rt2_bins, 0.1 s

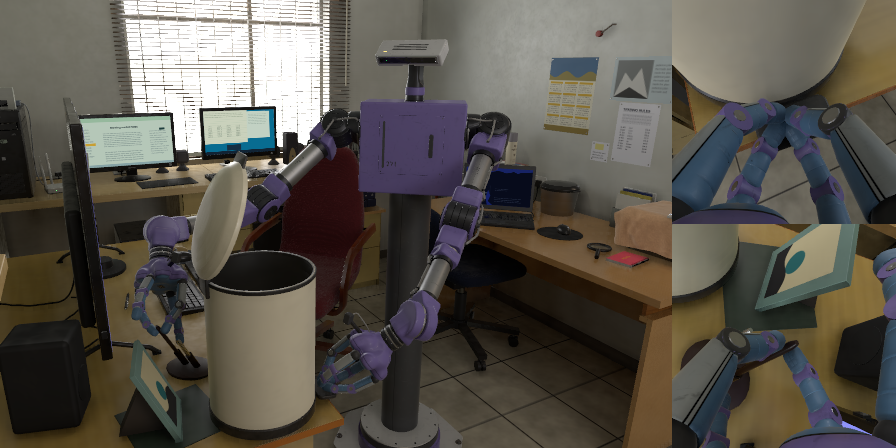R 783 -549 155, 65 28 -70, 18 -96 -22, 5, tips 0 -12 179, 116 0 177, 0 13 179, -116 0 177. L 743 -138 33, 23 -77 -60, -55 -61 57, 1, tips 0 13 180, 13 3 180, 1 -7 177, -11 3 177. Camera 1825 105 774, -94 -19 -29, -20 98 1

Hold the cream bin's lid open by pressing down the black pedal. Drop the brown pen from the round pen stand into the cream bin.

0 131 129 143 126 125 131 255 128 128 128 128 128 128 128 128 128 128 128 128 128 128 128 128 128 128 255 128 128 128 128 128 128 128 128 128 128 128 128
